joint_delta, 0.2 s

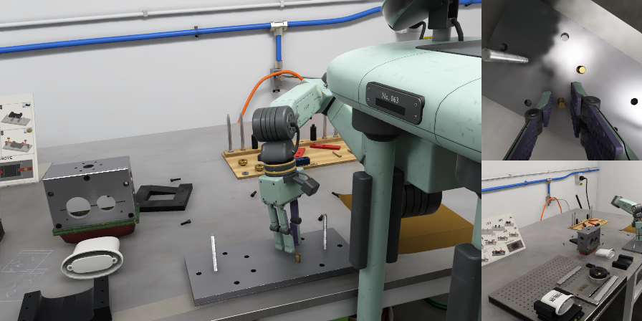R joints 6 109 -63 142 -50 87 -68, 268 230 42, -12 -6 -99, -49 87 0, 24. Torso joints 614. Base. Camera -477 496 516, 91 -21 -35, -25 -97 -6

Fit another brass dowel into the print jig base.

R507503519489517514498500 B500500500
